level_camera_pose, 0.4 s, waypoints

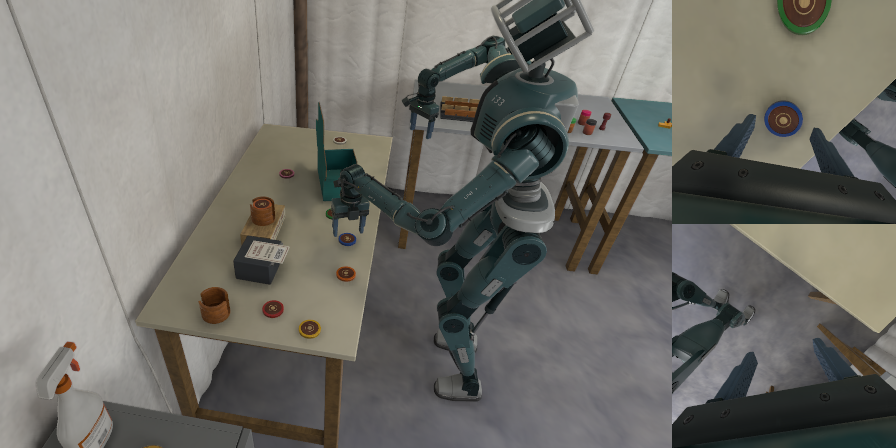R 355 856 1683, 0 100 -1, -59 0 81, 78. L 67 968 1195, -2 100 1, 97 2 24, 76. Base. Camera 1011, 2 62 79, 100 -3 0
R589714671500600499441500581078 L517742549498600501597502524076 B500500500

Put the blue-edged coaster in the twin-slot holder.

L516749549498600501597502524054
